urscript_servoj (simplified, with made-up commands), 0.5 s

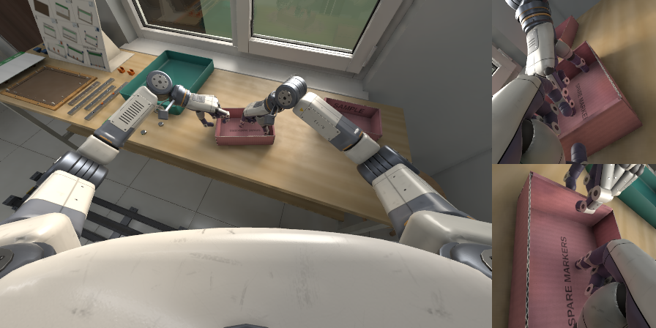R joints 51 26 -55 93 -118 68 169, 562 -26 13, 1 1 -100, 46 89 1, 69, tips 16 -12 122, 16 99 126, 6 44 74, -10 40 66, -22 39 60. L joints 49 36 -47 83 104 -70 -63, 560 103 41, 1 -32 -95, -1 95 -32, 21, tips 17 -23 107, 17 -74 110, 6 -44 66, -10 -41 58, -22 -41 52. Torso joints 552. Base. Head 0 60. Camera 114 0 516, 50 0 -87, 0 -100 0
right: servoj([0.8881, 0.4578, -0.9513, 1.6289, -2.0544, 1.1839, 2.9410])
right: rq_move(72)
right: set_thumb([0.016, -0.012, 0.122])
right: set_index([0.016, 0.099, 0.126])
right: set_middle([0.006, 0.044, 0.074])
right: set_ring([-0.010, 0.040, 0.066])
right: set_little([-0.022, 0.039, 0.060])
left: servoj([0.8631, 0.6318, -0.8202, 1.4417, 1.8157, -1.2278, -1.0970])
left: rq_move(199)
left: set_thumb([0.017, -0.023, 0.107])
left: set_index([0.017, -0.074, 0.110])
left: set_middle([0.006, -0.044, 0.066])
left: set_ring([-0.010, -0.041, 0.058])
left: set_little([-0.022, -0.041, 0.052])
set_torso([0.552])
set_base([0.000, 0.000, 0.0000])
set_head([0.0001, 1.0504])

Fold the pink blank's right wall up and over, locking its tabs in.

right: servoj([0.9709, 0.4451, -0.9212, 1.6659, -2.0099, 1.2902, 2.9936])
right: rq_move(70)
right: set_thumb([0.015, -0.012, 0.124])
right: set_index([0.016, 0.105, 0.124])
right: set_little([-0.021, 0.039, 0.060])
left: servoj([0.8546, 0.7394, -0.7651, 1.6413, 1.7808, -1.1140, -0.8541])
left: rq_move(70)
left: set_thumb([0.015, 0.011, 0.123])
left: set_index([0.015, -0.106, 0.124])
left: set_middle([0.006, -0.043, 0.073])
left: set_ring([-0.010, -0.039, 0.065])
left: set_little([-0.021, -0.040, 0.059])
set_base([0.000, 0.000, 0.0004])
